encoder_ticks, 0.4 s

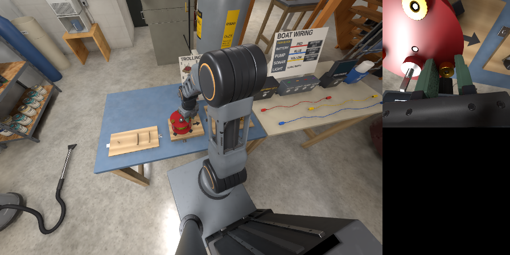R joints 1 14 128 0 38 161, 408 -8 952, 0 0 -100, 30 -95 0, 27. Torso joints 522. Base. Head -22 58. Camera 4 141 1536, 49 -20 -85, -37 -93 0
2063,2206,3503,2045,2482,3885,27,522,0,0,2048,1798,2708

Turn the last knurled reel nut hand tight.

2064,2206,3504,2046,2480,3685,27,522,0,0,2048,1798,2708
